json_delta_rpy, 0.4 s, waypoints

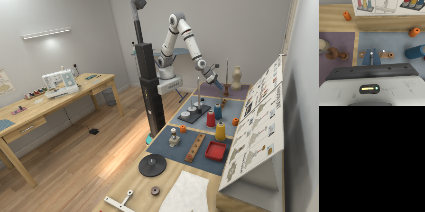R 99 -577 942, 31 -57 -76, -88 -48 0, 7. Base. Camera -890 -1277 1493, 47 74 -48, 79 -59 -15

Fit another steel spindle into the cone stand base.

{"arm": {"position": {"x": -127.3, "y": 91.6, "z": 19.1}, "rotation": {"roll": 0.1, "pitch": -0.1, "yaw": 1.4}, "grip": 0.00}, "base": {"forward": -0.1, "left": 0.0, "turn_left": 0.0}}
